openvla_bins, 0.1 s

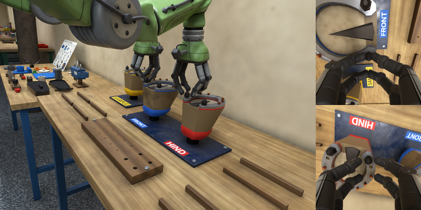R 101 -47 681, 1 91 41, -78 -24 58, 22, tips 18 -19 147, 18 19 147, -18 19 146, -18 -19 146. L -52 -106 841, -12 90 42, -84 14 -52, 7, tips 19 11 145, 18 -11 146, -18 -5 142, -18 5 142. Base. Camera 346, 6 -94 -33

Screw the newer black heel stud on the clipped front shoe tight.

125 127 129 131 87 114 45 128 128 128 128 128 128 128 128 128 128 128 128 131 128 129 126 168 142 0 128 128 128 128 127 129 128 127 129 128 128 128 128 128 128
